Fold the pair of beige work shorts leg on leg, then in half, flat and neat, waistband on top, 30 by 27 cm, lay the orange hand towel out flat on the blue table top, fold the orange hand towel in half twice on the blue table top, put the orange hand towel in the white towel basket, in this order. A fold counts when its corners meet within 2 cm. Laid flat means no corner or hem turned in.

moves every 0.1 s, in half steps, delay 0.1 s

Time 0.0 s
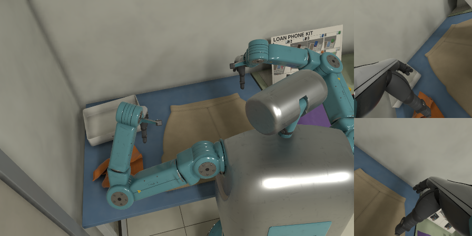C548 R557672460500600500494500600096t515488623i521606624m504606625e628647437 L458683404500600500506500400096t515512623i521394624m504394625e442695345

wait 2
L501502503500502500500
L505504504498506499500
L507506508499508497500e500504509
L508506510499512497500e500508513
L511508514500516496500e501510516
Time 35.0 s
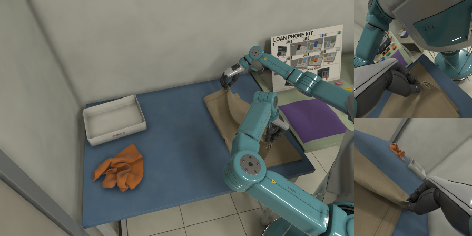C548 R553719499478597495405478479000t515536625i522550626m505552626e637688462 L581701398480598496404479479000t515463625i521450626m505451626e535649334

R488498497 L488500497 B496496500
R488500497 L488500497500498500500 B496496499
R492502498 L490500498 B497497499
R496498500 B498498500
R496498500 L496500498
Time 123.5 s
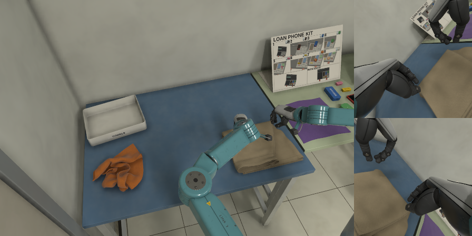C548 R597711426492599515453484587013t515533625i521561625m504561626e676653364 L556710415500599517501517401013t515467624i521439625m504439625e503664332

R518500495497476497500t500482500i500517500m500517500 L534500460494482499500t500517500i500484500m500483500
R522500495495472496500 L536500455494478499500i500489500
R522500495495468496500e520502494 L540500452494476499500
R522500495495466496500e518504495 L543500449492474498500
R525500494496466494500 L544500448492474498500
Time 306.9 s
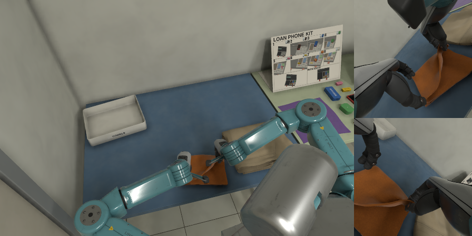C548 R531725393500600500493500600001t515535625i521549625m508552626e601659389 L496721378501600507497507400065t515493624i521413625m504413626e432671311

R500498491
R500498491
R500500491
R500500491
R500504491
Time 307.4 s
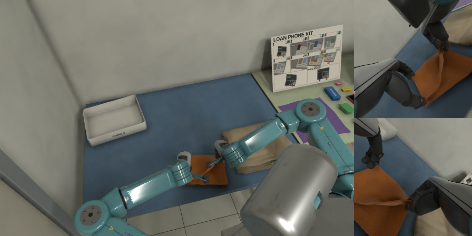C548 R531725391499600500493500600001t515535625i521549625m508552626e601658389 L496721378501600507497507400065t515493624i521413625m504413626e432671311

R502506492
R502508492
R501510494
R501512494
R502512496
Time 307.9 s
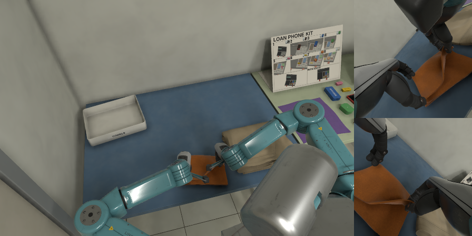C548 R531726389500600500493500600001t515535625i521549625m508552626e600660389 L496721378501600507497507400065t515493624i521413625m504413626e432671311

R501512498
R501510498
R501506498
hold
hold
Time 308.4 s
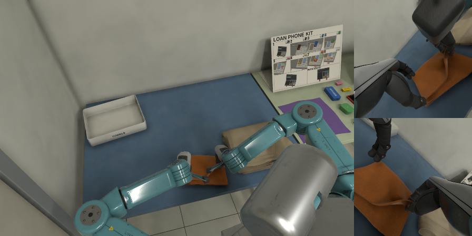C548 R532729388500600500493500600001t515535625i521549625m508552626e599661389 L496721378501600507497507400065t515493624i521413625m504413626e432671311

R500504500
R500508500498500499500
R500510500
R500512500496500498500
R500514500
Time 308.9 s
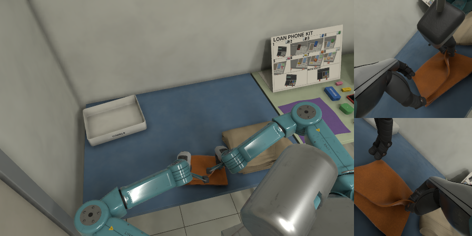C548 R532731388500600499493501600001t515535625i521549625m508552626e599662389 L496721378501600507497507400065t515493624i521413625m504413626e432671311

R500514500496498500500
R500514500
R500512500497500501500
R500510500
R500508500498500499500
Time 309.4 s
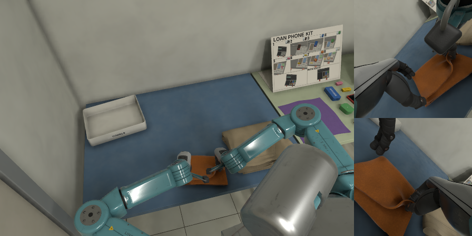C548 R532734388500600496492504600001t515534625i521548625m508552626e600664389 L496721378501600507497507400065t515493624i521413625m504413626e432671311

R500506500498500499500
hold
hold
R499500497t505542479
R501500494t503527488i498489494m497497496
R502500492498500499500t500496499i500519503m497518501
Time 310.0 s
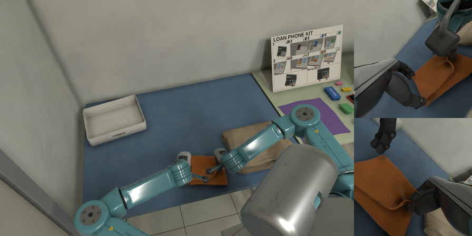C548 R532735387500600495492505600001t515535625i520550625m507552625e599665389 L496721378501600507497507400065t515493624i521413625m504413626e432671311

R501502494t500473500i501535501m499532501e500494500
R501502494t501466499i503536499m498528500
R501500494t500473499i502527497m498520499
R501498494t500490499i501517496m498515498
R501498494i501510497m499512498
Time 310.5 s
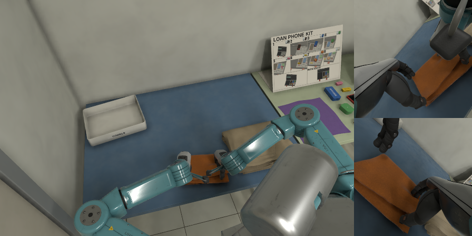C548 R532735386501600494492506600070t515504624i521592624m504588625e599665389 L496721378501600507497507400065t515493624i521413625m504413626e432671311

R501500494497500501500i500499500
R501500494i499494502m500503500
R501500494m501496501
R501500494m501494501
R501500494
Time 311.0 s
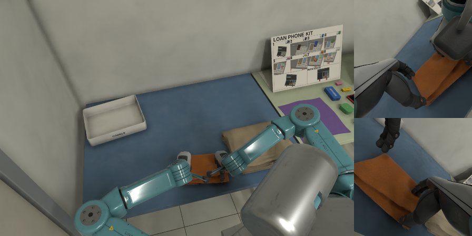C548 R532735384500600493492507599071t515505624i521590625m504593624e599665389 L496721378501600507497507400065t515493624i521413625m504413626e432671311

R501500494m500496501
R499500493
R499500493498500499500
R501500494
R501500494m500499500
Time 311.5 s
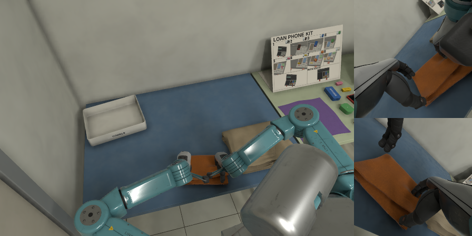C548 R532735382501600493492507599069t515505624i521589625m504588626e598665389 L496721378501600507497507400065t515493624i521413625m504413626e432671311

R501498494
R501498494
R501500494
R501500494m500501500
R501500494498500499500
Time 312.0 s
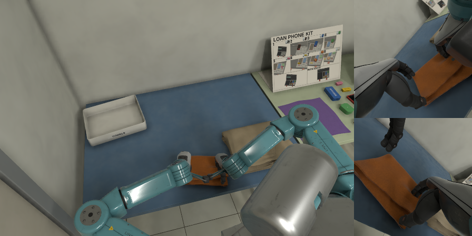C548 R532734381501600492492508599069t515505624i521589625m504588626e598665389 L496721378501600507497507400065t515493624i521413625m504413626e432671311

R501500494
hold
R500498500
R500492500500498500500
R501484498502496501500
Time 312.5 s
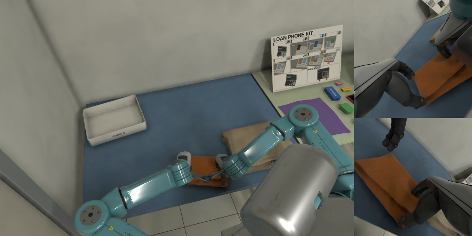C548 R532734380501600492492508599069t515505624i521589625m504589626e598665389 L496721378501600507497507400065t515493624i521413625m504413626e432671311

R500478496505496503500
R500472496508494502500
R499468497508492502500e499472497
R502466496507492499500
R502470496506492501500
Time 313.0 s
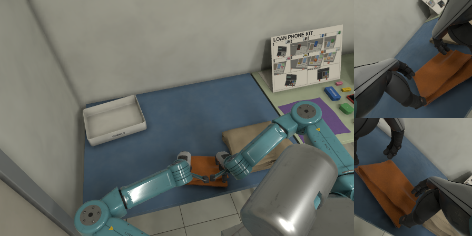C548 R532727379500600497486503599069t515505624i521589625m504589626e598661389 L496721378501600507497507400065t515493624i521413625m504413626e432671311

R502474496506492501500
R501480498
R500486500503498499500
R498494499502498501500
hold
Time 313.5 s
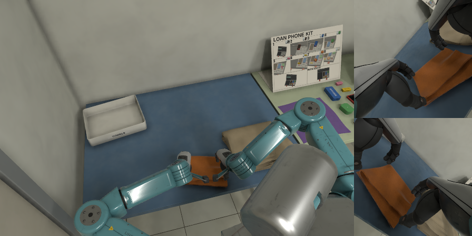C548 R533722379500600502482498598069t515505624i521589625m504589626e599656388 L496721378501600507497507400065t515493624i521413625m504413626e432671311

R500500500
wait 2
R503504499496504500500 L491500500
R506508501490508498500 L482500501
R506514501486510498500 L478500501
R507518499486510498500 L479500502
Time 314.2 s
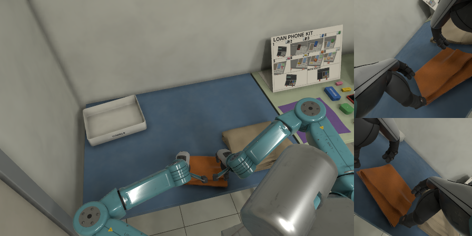C548 R533722379500600498484502599069t515505624i521589625m504589626e600657389 L494721378501600507497507400065t515493624i521413625m504413626e431671310

R506522496486510498500 L484500501
R504524495486510498500 L491500500
R501524494
R500520496496502500500
R500512496
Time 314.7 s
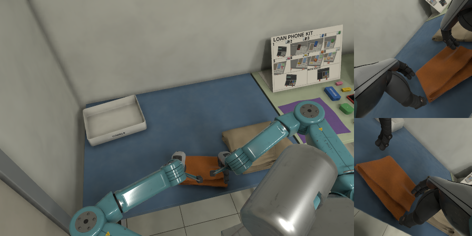C548 R534729377501599486492514599069t515505624i521589625m504589626e600662389 L491721378501600507497507400065t515493624i521413625m504413626e430671307

hold
hold
hold
R500502500
R500504500
R501506498498500499500
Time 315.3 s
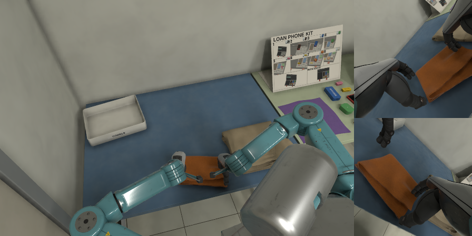C548 R534730377501599486492514599069t515505624i521589625m504589626e600663390 L491721378501600507497507400065t515493624i521413625m504413626e430671307

R499508497
R499508497
R500508496
R502508496
R501508498498500499500e500498500
